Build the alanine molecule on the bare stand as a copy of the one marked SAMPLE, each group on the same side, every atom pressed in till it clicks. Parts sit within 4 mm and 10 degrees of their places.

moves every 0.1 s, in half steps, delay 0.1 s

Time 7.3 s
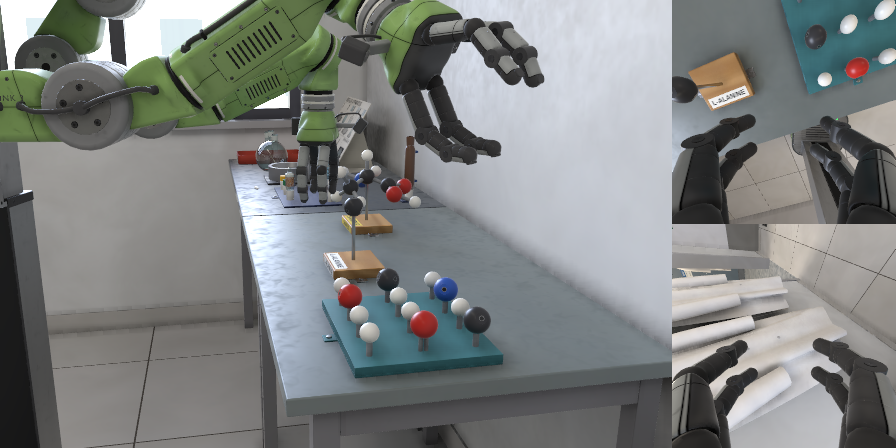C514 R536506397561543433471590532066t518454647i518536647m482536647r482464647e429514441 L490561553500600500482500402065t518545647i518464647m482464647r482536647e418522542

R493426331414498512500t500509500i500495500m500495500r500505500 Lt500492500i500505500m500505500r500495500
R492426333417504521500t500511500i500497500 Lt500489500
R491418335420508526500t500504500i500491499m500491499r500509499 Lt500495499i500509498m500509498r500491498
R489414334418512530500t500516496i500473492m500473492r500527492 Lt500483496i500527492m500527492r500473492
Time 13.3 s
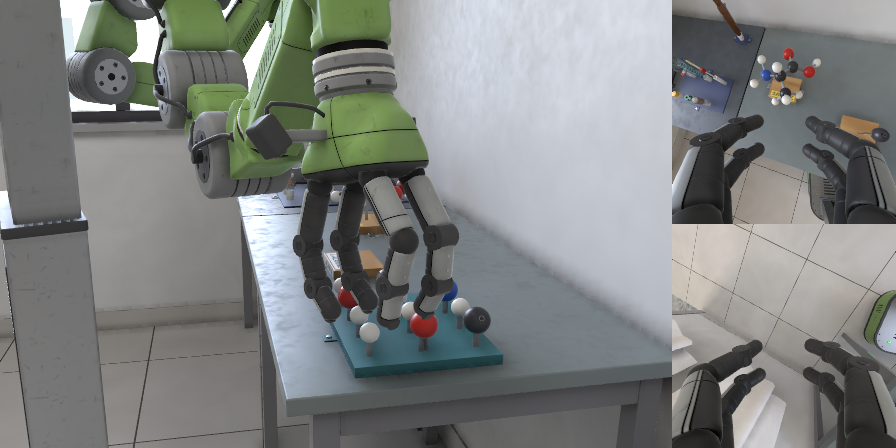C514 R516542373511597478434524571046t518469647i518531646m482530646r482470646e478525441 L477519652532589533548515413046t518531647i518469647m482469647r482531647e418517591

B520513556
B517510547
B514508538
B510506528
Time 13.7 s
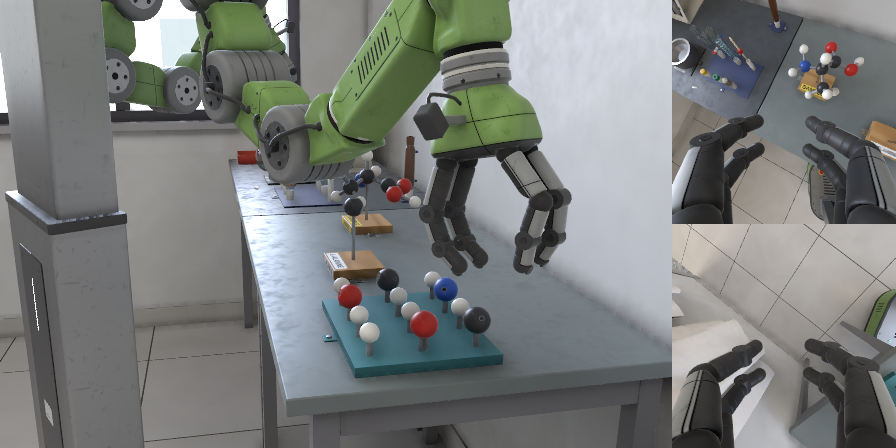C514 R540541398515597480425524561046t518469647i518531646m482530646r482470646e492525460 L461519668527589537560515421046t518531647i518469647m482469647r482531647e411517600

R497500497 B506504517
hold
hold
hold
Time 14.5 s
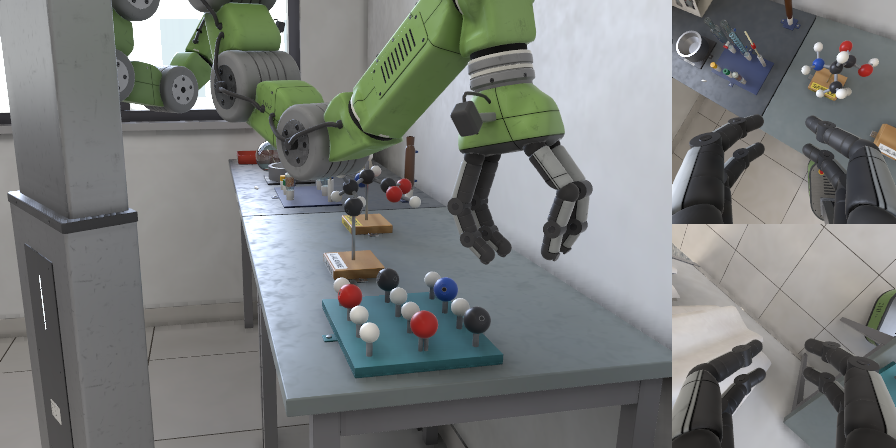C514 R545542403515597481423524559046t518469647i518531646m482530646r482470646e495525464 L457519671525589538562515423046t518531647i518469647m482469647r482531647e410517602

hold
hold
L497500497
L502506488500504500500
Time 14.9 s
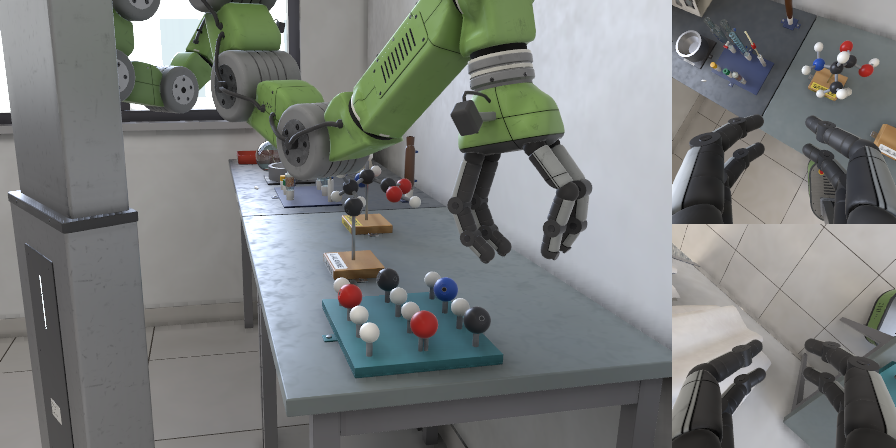C514 R544542403515597481423524559046t518469647i518531646m482530646r482470646e495525464 L457519671525589538562515423046t518531647i518469647m482469647r482531647e410517602

L508514475499510502500
L513522460499518504500
L516528444500526506500
L524538426503538509500
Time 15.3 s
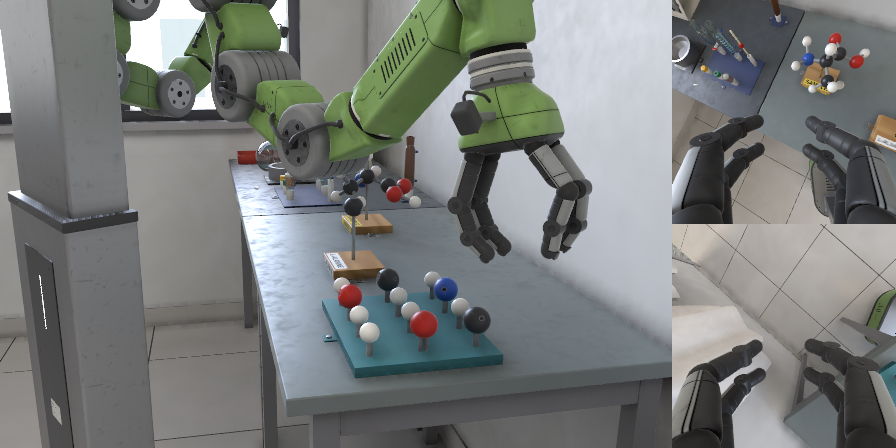C514 R545542403515597481423524559046t518469647i518531646m482530646r482470646e495525464 L461524662527590535552517416046t518531647i518469647m482469647r482531647e408520597

Re500498500 L530544409505552510500e482538458
Re500496500 L536548398507562511500e476536456
Re500496500 L539550395509570511500e469526454
L539548395511576512500
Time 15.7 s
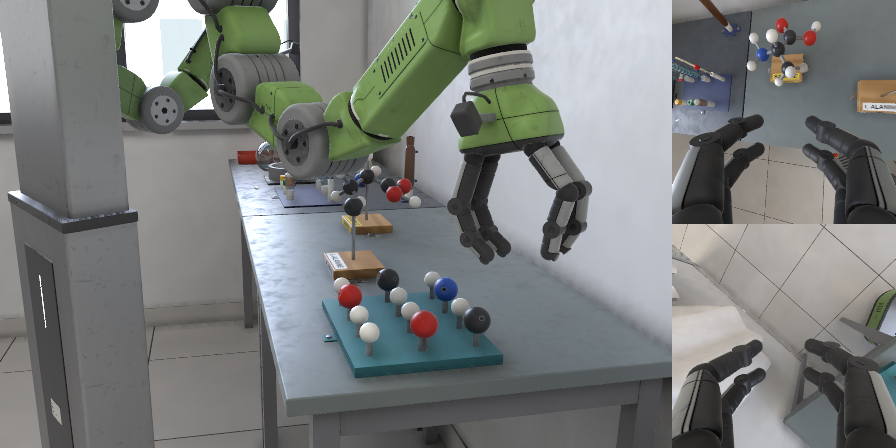C514 R544542403515597481423524559046t518469647i518531646m482530646r482470646e495525464 L468533641533590528510526404046t518531647i518469647m482469647r482531647e403527587

L538548399514578509500
L536546403517578506500
L535546406520578504500
L535546408523576501500
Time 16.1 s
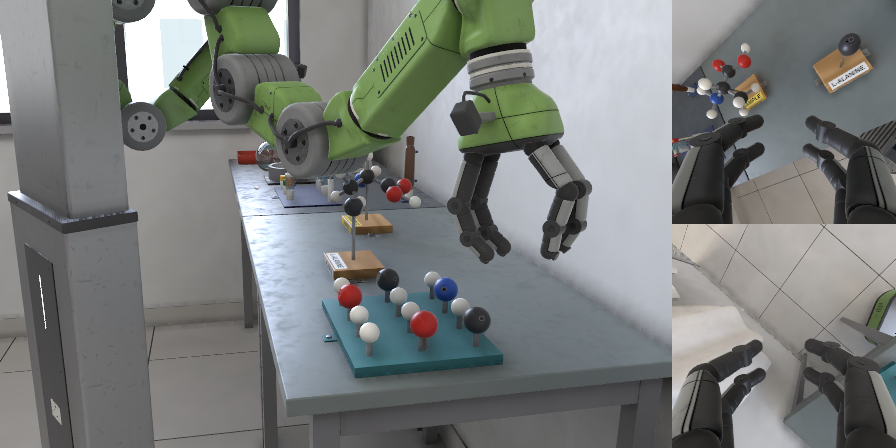C514 R544542403515597481423524559046t518469647i518531646m482530646r482470646e495525464 L477543620541589519457538418046t518531647i518469647m482469647r482531647e397535581

L532544409524576497500
L531544411525576496500
L533544414528574492500
L532544416531574489500
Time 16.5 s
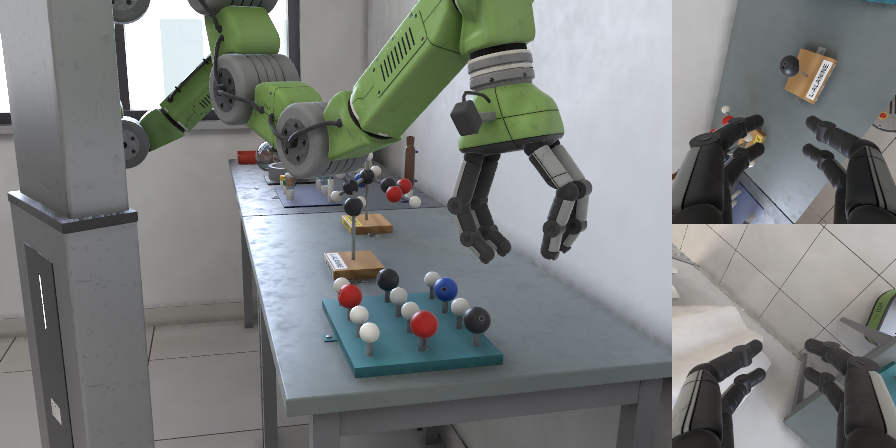C514 R544542403515597481423524559046t518469647i518531646m482530646r482470646e495525464 L483552603550586513426550454046t518531647i518469647m482469647r482531647e392542579

L531542418532572487500
L532542416534570486500
L533544414535570484500
L535546415537570483500
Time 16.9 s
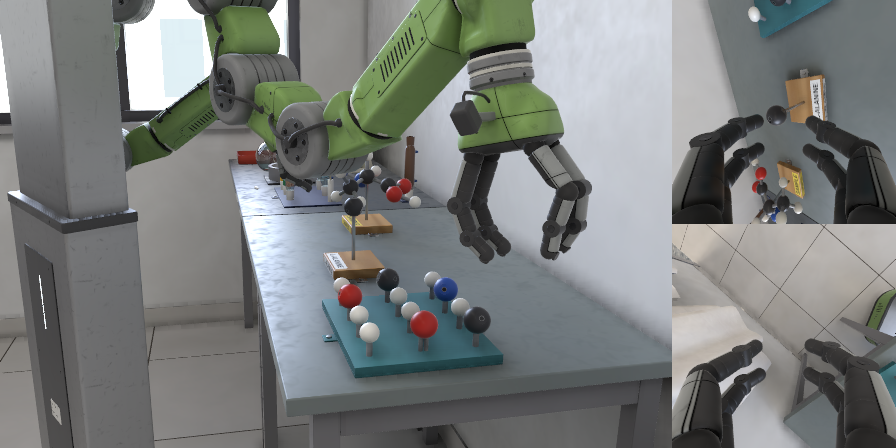C514 R544542403515597481423524559046t518469647i518531646m482530646r482470646e495525464 L491562582562578503423561516046t518531647i518469647m482469647r482531647e383548581

L535546413538568481500
L536548409539568479500
L540552406539566477500
L543556402538564475500
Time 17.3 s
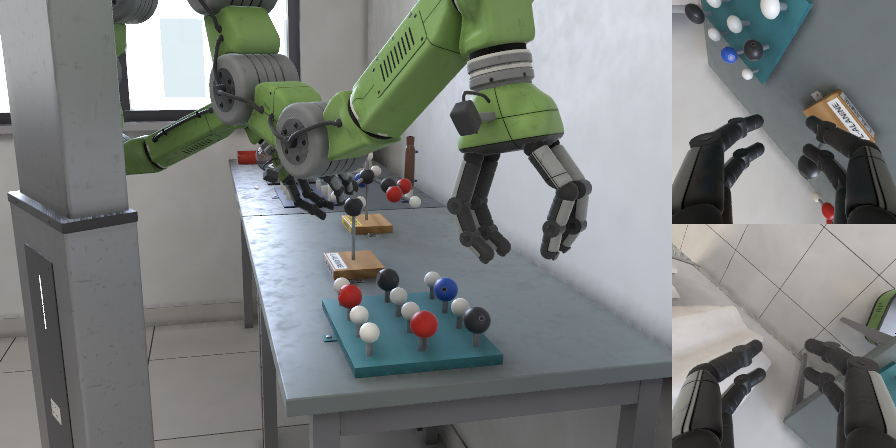C514 R544542403515597481423524559046t518469647i518531646m482530646r482470646e495525464 L499572563571569492452558566046t518531647i518469647m482469647r482531647e382551583

L546558399537560477500
L547562402534554480500
L547560408528546484500
L540550431517530493500
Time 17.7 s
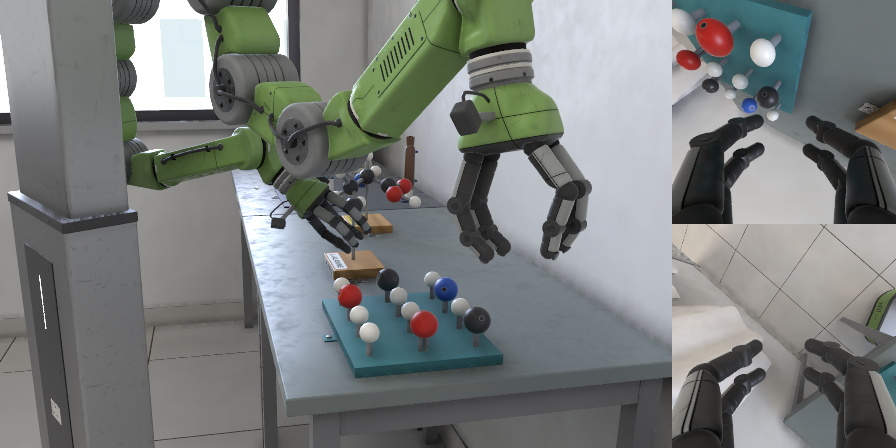C514 R544542403515597481423524559046t518469647i518531646m482530646r482470646e495525464 L509585542575563480490541590046t518531647i518469647m482469647r482531647e391553582

L532538454506514500500
L521526475501506503500
L512516489
L508508496
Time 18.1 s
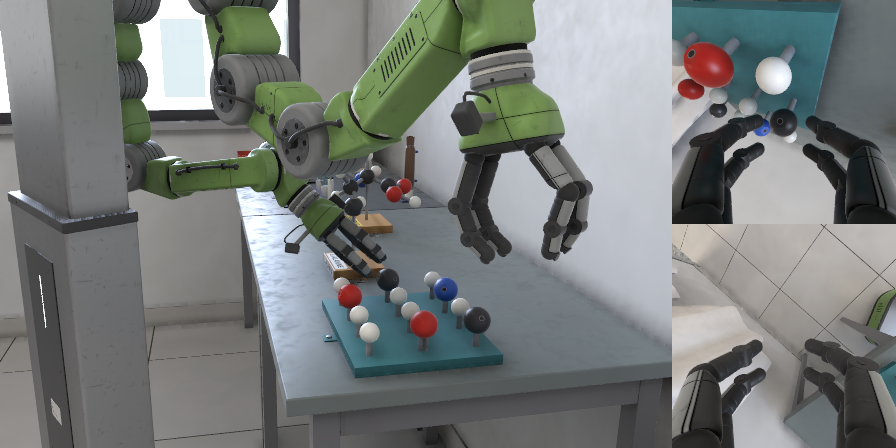C514 R545542403515597481423524559046t518469647i518531646m482530646r482470646e494525464 L515591535573564477496538592046t518531647i518469647m482469647r482531647e397554580

L504504499499500502500
L503502499
L500500500
hold
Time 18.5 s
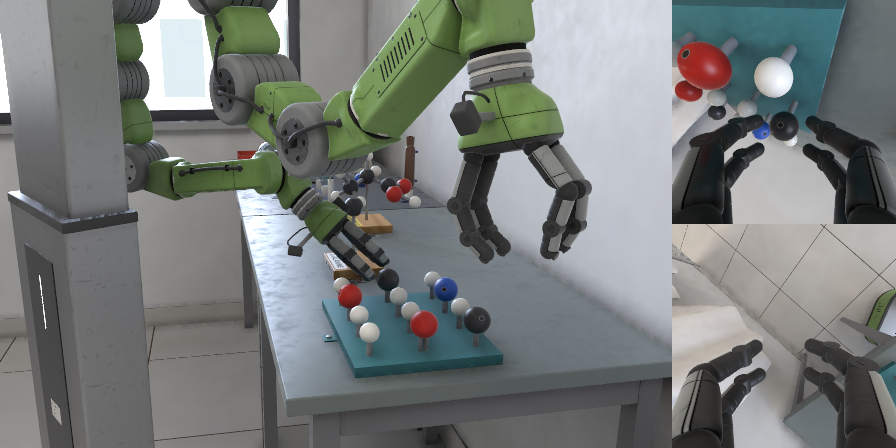C514 R544542403515597481423524559046t518469647i518531646m482530646r482470646e494525464 L515592534573564477496538592046t518531647i518469647m482469647r482531647e399554579

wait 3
L497498503
hold
L497498501
hold
hold
L507506498t500495500i500505500m500505500r500495500
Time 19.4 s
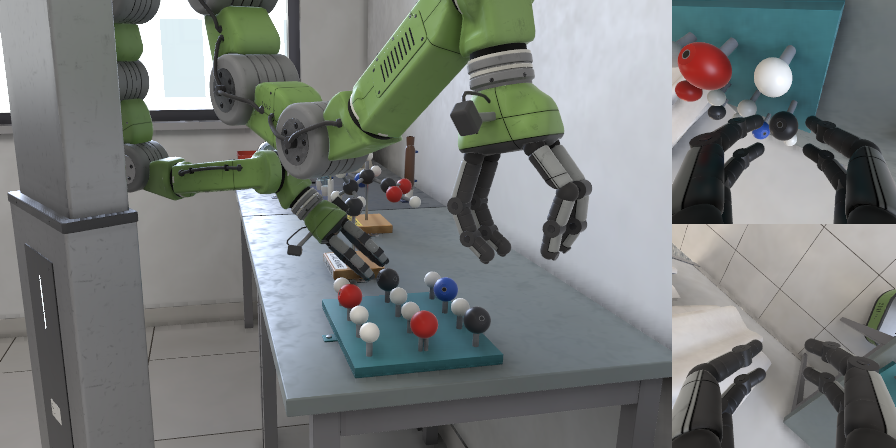C514 R544542403515597481423524559046t518469647i518531646m482530646r482470646e494525464 L515592535573565477496538592046t518531647i518469647m482469647r482531647e398554579

L516512495
L519516494t500495500i500505500m500505500r500495500
L519516494t500495500i500505500m500505500r500495500
L514514496t500495500i500505500m500505500r500495500
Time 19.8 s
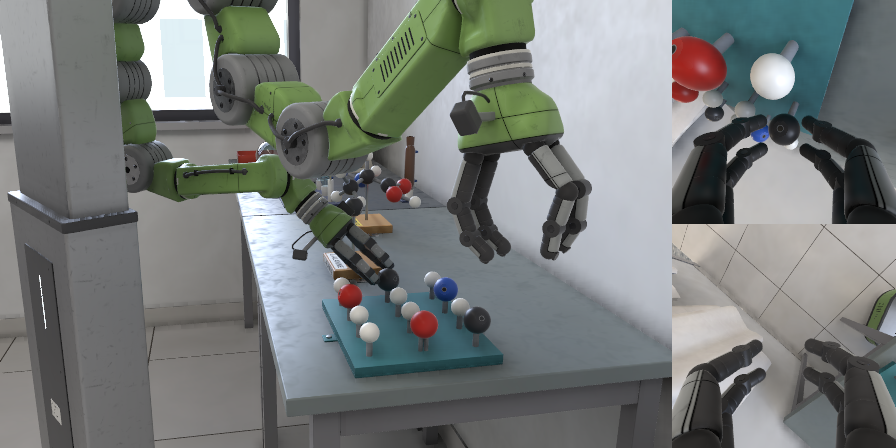C514 R544542403515597481423524559046t518469647i518531646m482530646r482470646e494525464 L519594533573565477496538592036t518526647i518474647m482474647r482526647e402553578

L511508497t500495500i500505500m500505500r500495500
L504504499t500495500i500505500m500505500r500495500
Lt500495500i500505500m500505500r500495500
Lt500495500i500505500m500505500r500495500
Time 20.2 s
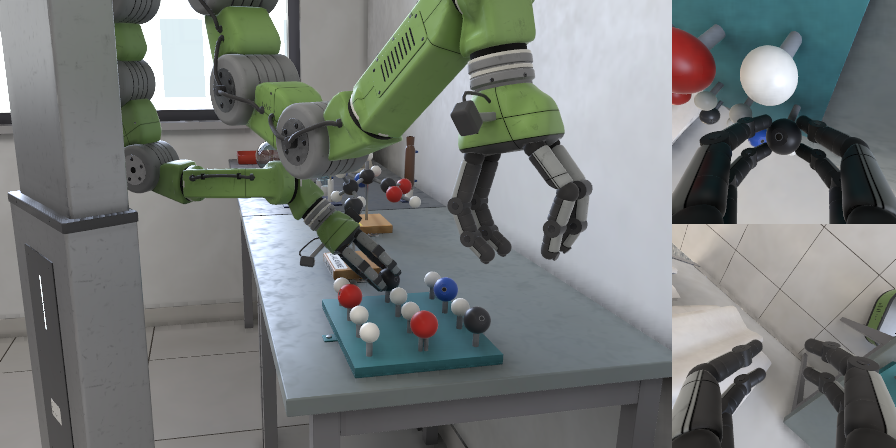C514 R544542403515597481423524559046t518469647i518531646m482530646r482470646e494525464 L521596533573565477496538592024t518520647i518480647m482479647r482520647e404553577

Lt500500499i500501500m500500499r500495500
Lt500486494i500519492m500520492r500481492
Lt500473486i500536479m500538479r500465479
Lt500465479i500547467m500548467r500455467
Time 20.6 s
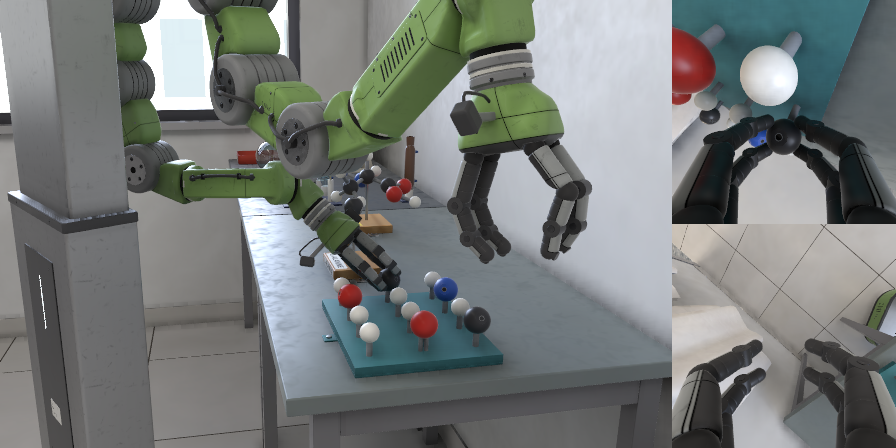C514 R544542403515597481423524559046t518469647i518531646m482530646r482470646e494525464 L521596533573564477496538592017t519517646i518484646m482482646r482515646e404553577

Li500544470
Lt499468480i500542471m500545469
Lt497473483i500541470
L496496501t496478486r500454467
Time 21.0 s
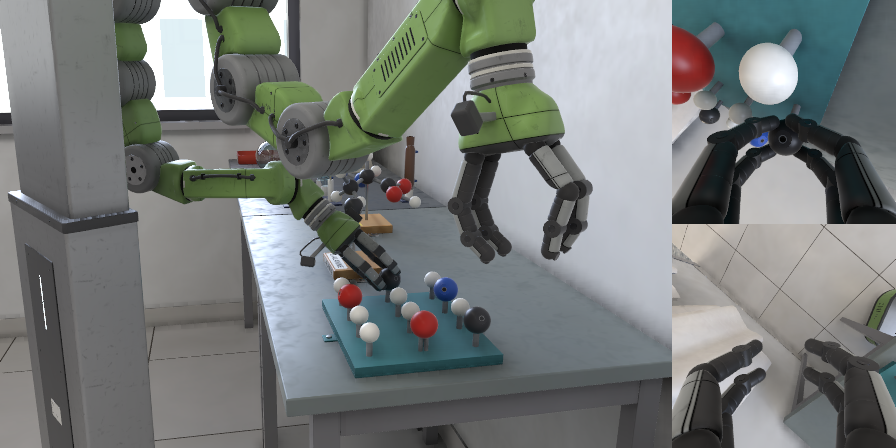C514 R545542403515597481423524559046t518469647i518531646m482530646r482470646e494525464 L521596533573564477496538592003t522507642i518488644m482485645r482517646e404553577

L496480501
L496462501502502501500
L490450505507506504500
L487450513515512507500
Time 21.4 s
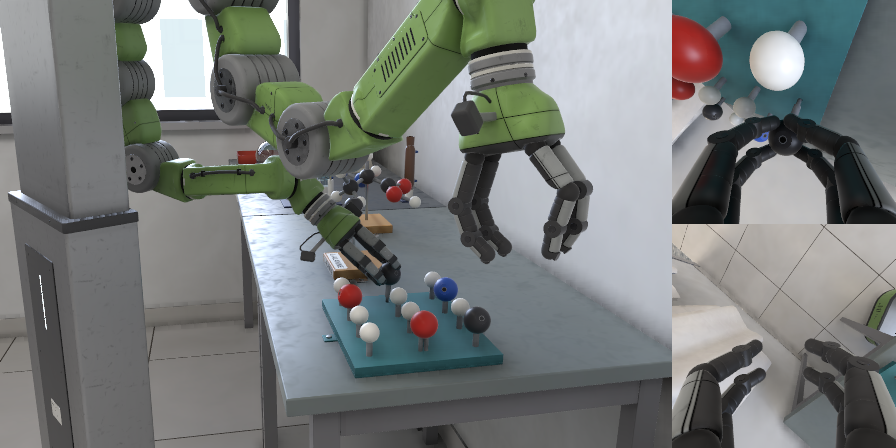C514 R545542403515597481423524559046t518469647i518531646m482530646r482470646e494525464 L521591533572565477497537593003t522507642i518488644m482485645r482517647e404553577

L477462524530524516500
L467474535547534524500
L464484539556542529500
L465492537560546530500
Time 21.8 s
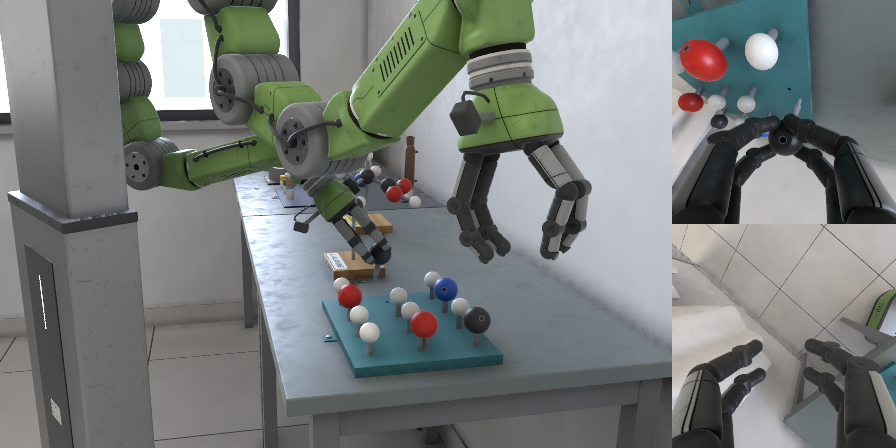C514 R544542403515597481423524559046t518469647i518531646m482530646r482470646e494525464 L515585539559578482512513598002t522506642i518488644m482485645r482517647e408551576

L467496535561546531500
L468498532561544531500
L469500530561544531500
L470500528561546531500
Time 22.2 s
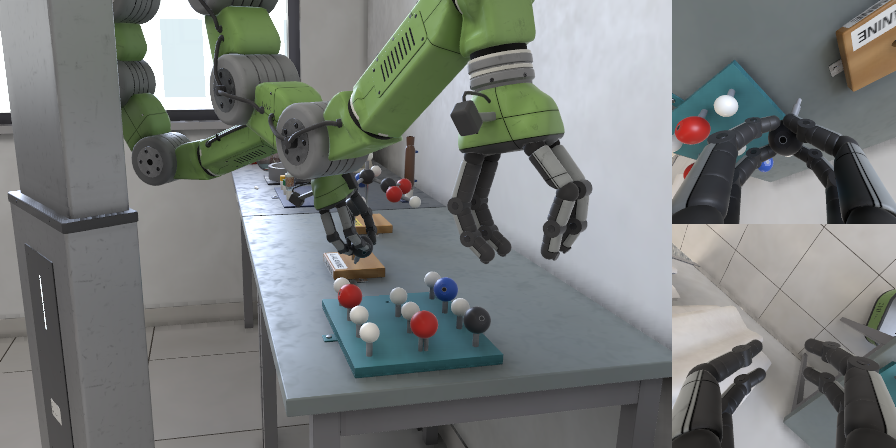C514 R544542403515597481423524559046t518469647i518531646m482530646r482470646e494525464 L508584546538592504545478587002t522506642i518488644m482485645r482517647e416548572

L472502529561546531500
L472502529561544531500
L469502530561544531500
L471502530561546531500
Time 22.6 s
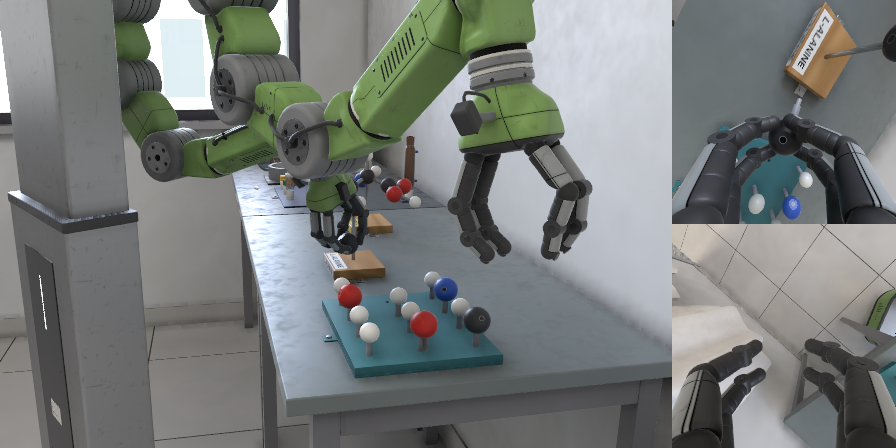C514 R544542403515597481423524559046t518469647i518531646m482530646r482470646e494525464 L502585552525592531572461557002t522506642i518488644m482485645r482517647e420546568

L471504530561546531500
L468506532560544530500
L467506535560544528500
L470506541560544528500
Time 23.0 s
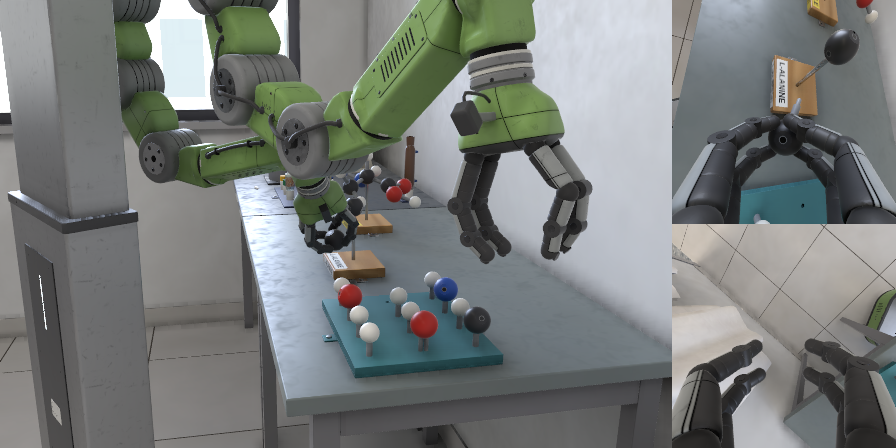C514 R544542403515597481423524559046t518469647i518531646m482530646r482470646e494525464 L495585561522573564594466506002t522506642i518488644m482485645r482517647e417547565

L472502548558544528500
L474500553556542527500
L486498548546534521500
L499494542531524514500
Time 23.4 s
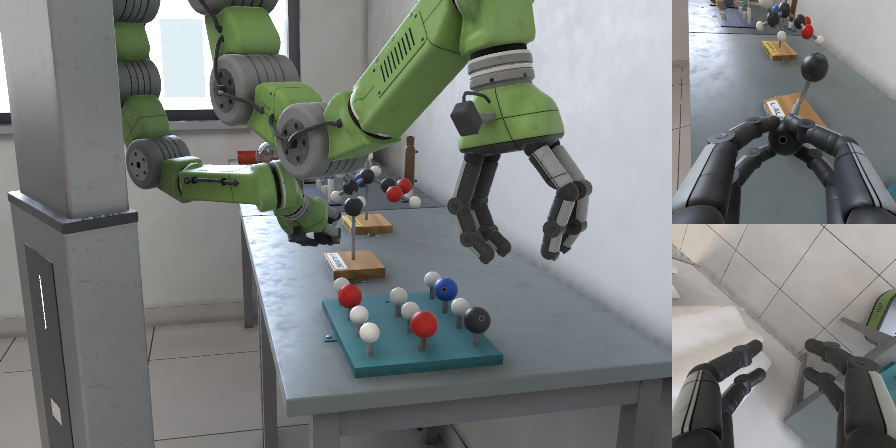C514 R544542403515597481423524559046t518469647i518531646m482530646r482470646e494525464 L490585571533548581594492466002t522506642i518488644m482485645r482517647e409551570

L507494530516512508500
L508494520
L507496511
L504496506
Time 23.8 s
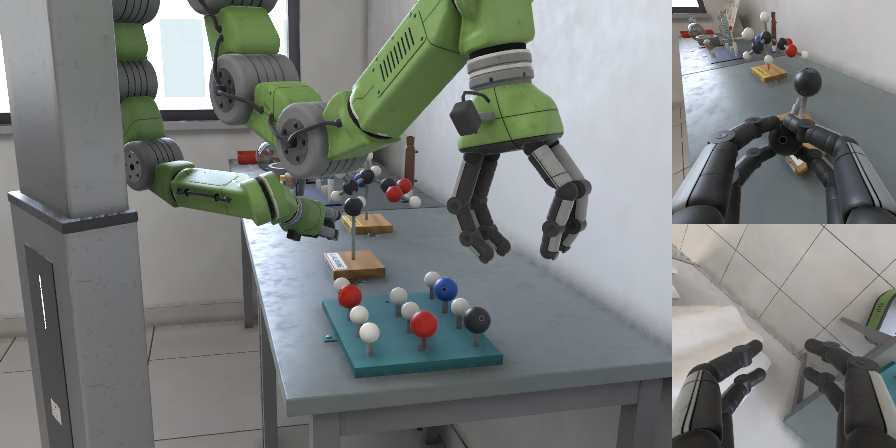C514 R544542403515597481423524559046t518469647i518531646m482530646r482470646e494525464 L492584577537541583591501459002t522506642i518488644m482485645r482517647e408551571

hold
hold
hold
L497498503497502501500
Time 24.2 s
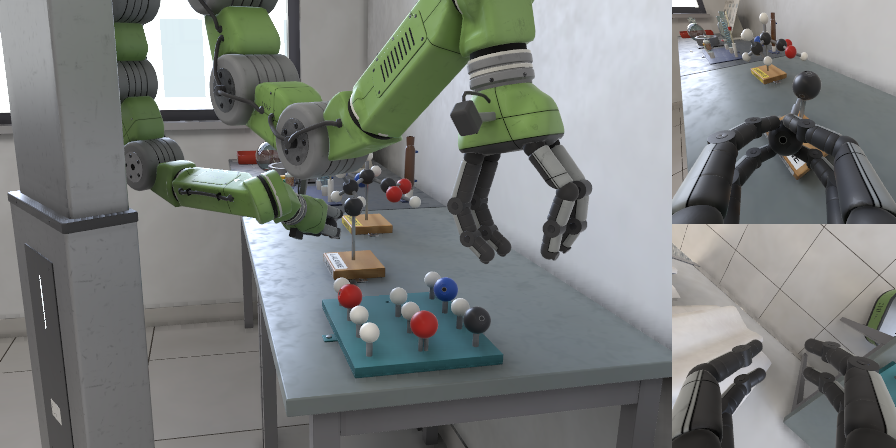C514 R544542403515597481423524559046t518469647i518531646m482530646r482470646e494525464 L493584577537541583591500459002t522506642i518488644m482485645r482517647e408551571

L497498503493506502500
L498496506491508501500
L498494506489508501500
L496496505489506501500
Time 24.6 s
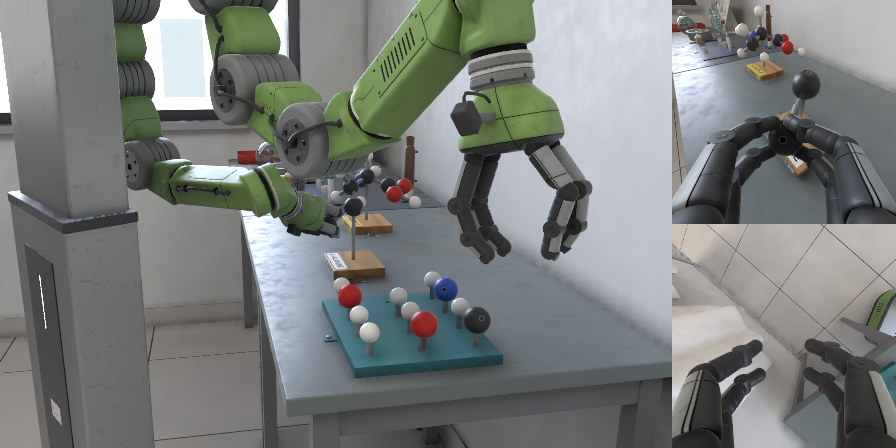C514 R544542403515597481423524559046t518469647i518531646m482530646r482470646e494525464 L493583578541547578589499455002t522506642i518488644m482485645r482517647e405551574

L497496503491506501500
L501494504493506502500
L502494507
L506496508
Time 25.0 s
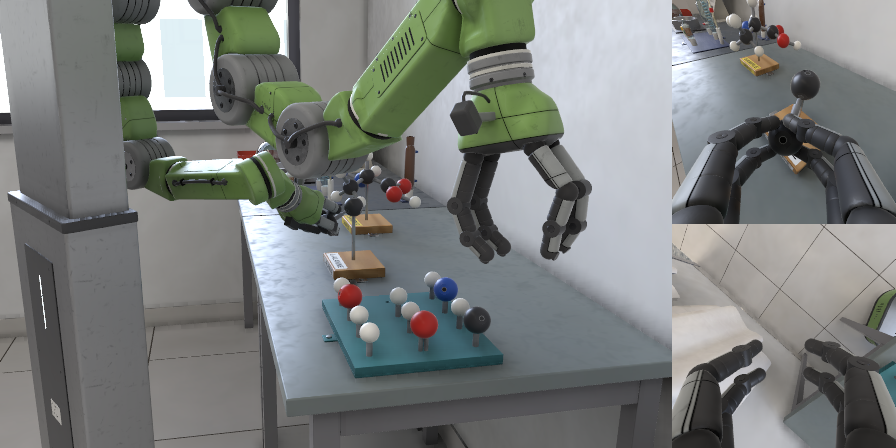C514 R544542403515597481423524559046t518469647i518531646m482530646r482470646e494525464 L493582578543551574587497451002t522506642i518488644m482485645r482517647e402551576

L506496506
L506496506
L506494508
L508494509
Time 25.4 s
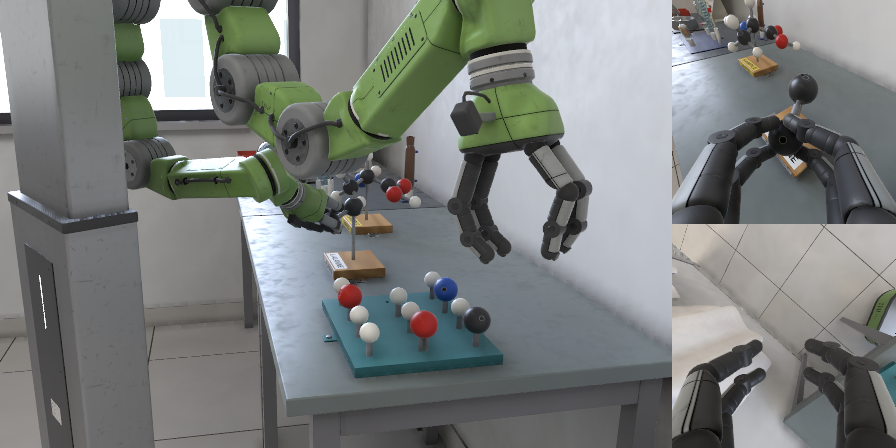C514 R544542403515597481423524559046t518469647i518531646m482530646r482470646e494525464 L495582580543551574587497451002t522506642i518488644m482485645r482517647e403551576

L508494509
L506496508
L507494511
L509492511
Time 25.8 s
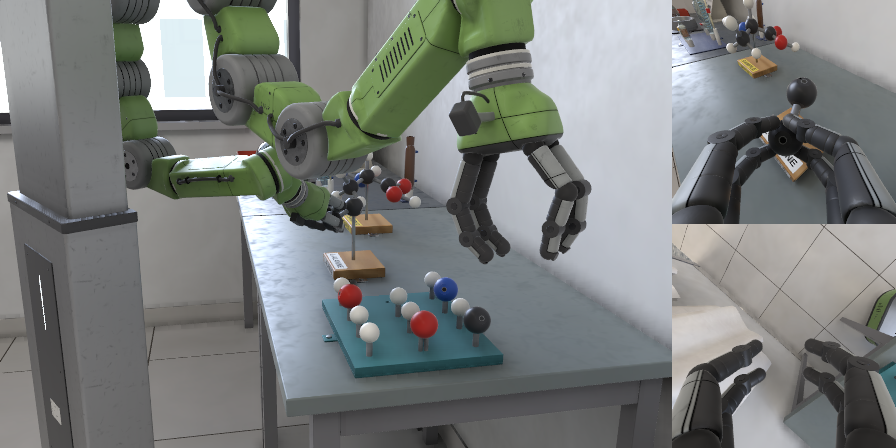C514 R544542403516597481423524559046t518469647i518531646m482530646r482470646e494525464 L495581580543552574587498451002t522506641i518488644m482485645r482517646e404551576

L510492514
L499500504
L497500503501500498500
hold
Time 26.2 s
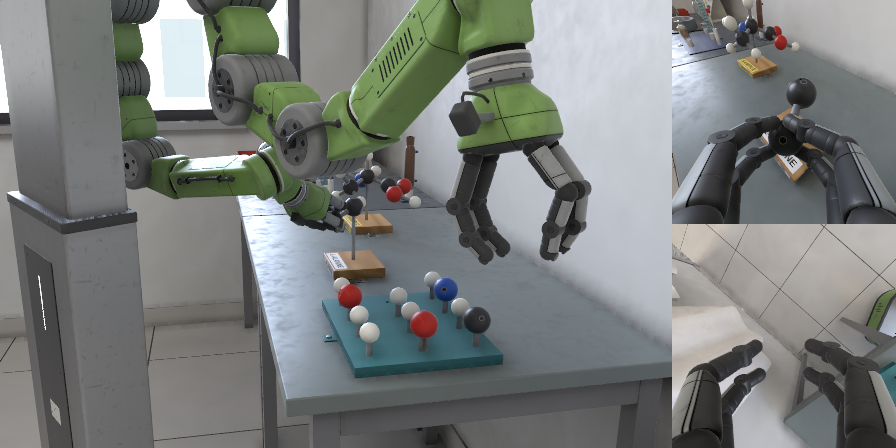C514 R544542403515597481423524559046t518469647i518531646m482530646r482470646e494525464 L495581580543552574587497451002t522506641i518488644m482485645r482517647e403551576

hold
hold
hold
L496500501
L492500497
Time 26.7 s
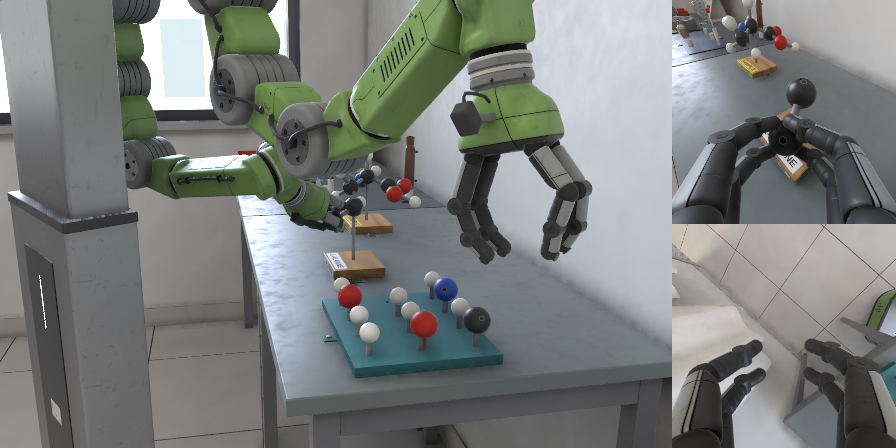C514 R544542403515597481423524559046t518469647i518531646m482530646r482470646e494525464 L495581580543552574587497451002t522506641i518488644m482485645r482517647e403551576

L491500497
hold
hold
hold
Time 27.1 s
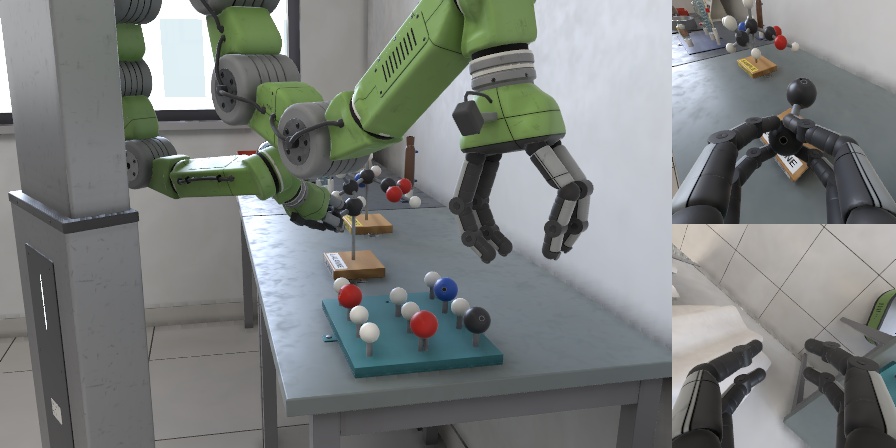C514 R545542403515597481423524559046t518469647i518531646m482530646r482470646e494525464 L495581580543551574587497451001t522506641i518488644m482486645r482518647e403551576

L494500500t497481489i500536476m500539474r500457471
L496500501t498495497i500518491m500521489r500475487
Lt497514504i500494501m500497500r500500498
Lt496521505i500484503m500487502r500509500
L497500501t496522505i500481503m500485502r500510500
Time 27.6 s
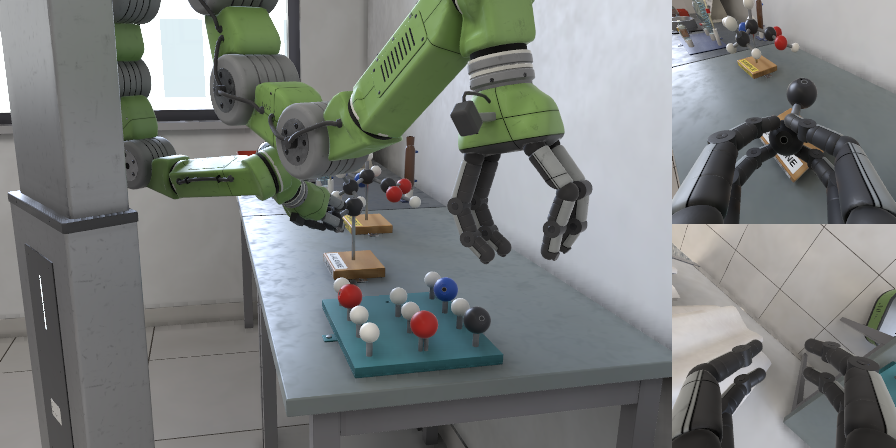C514 R544542403515597481423524559046t518469647i518531646m482530646r482470646e494525464 L495581580543551574587497451008t522511643i518487644m482484645r482521647e403551576

L498500499t497520503i500486502m500487501r500508500
L493490489t499509501i500495500m500496500
L487482475496498499500t500499500i500500499r500501500
L492480461487492496500t500495500i500501500r500499500
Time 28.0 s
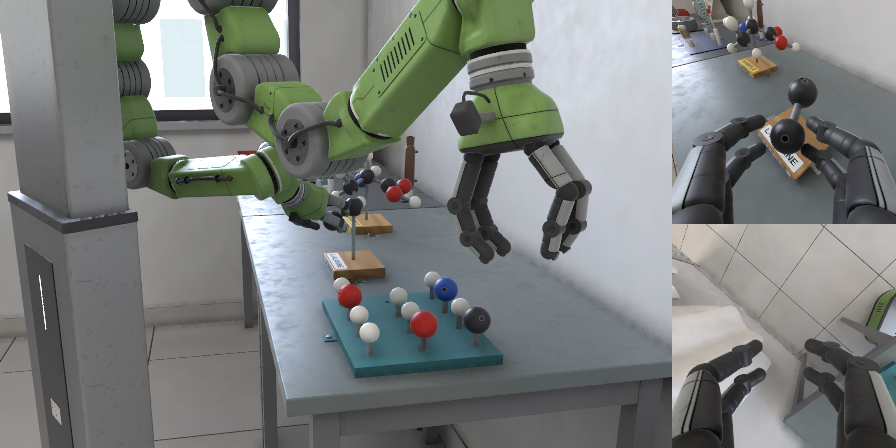C514 R544542403515597481423524559046t518469647i518531646m482530646r482470646e494525464 L494580579543552574587497451046t518533647i518471647m482471647r482529647e403551575

L504482451473486491500i500501500m500501500r500498500
L525486449458476486500
L544496451443468481500
L552502458435464481500
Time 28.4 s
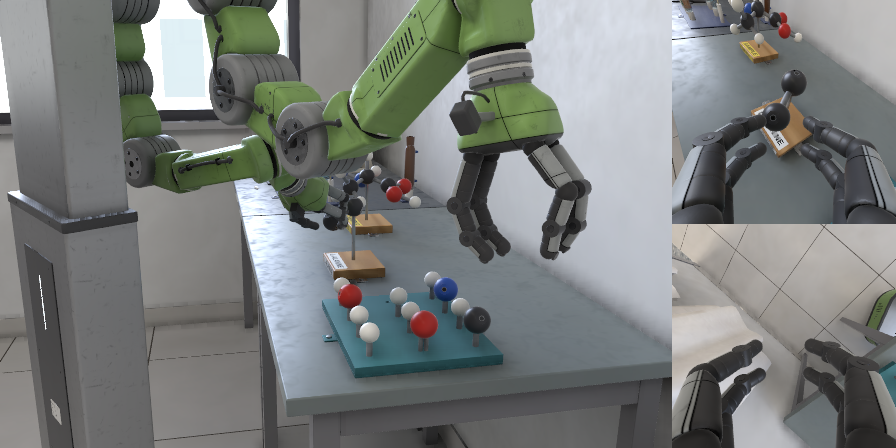C514 R544542403515597481423524559046t518469647i518531646m482530646r482470646e494525464 L497577568539565566592480466040t518528647i518472647m482472647r482528647e412548570

L548504463431464479500
L546504469430464477500
L543506472432464477500
L541508471432464477500
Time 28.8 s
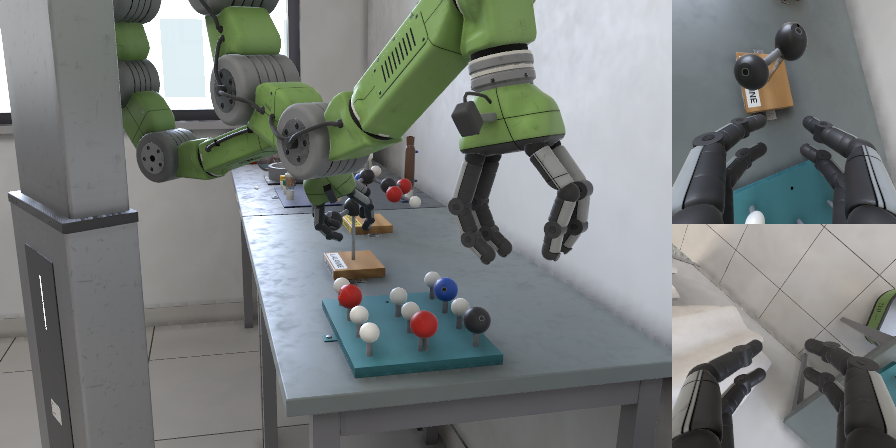C514 R545542403515597481423524559046t518469647i518531646m482530646r482470646e494525464 L508580559536585538591458507040t518528647i518472647m482472647r482528647e418546570

L541508471430464477500
L542510474430464477500
L542514474432466477500
L543518472432464477500
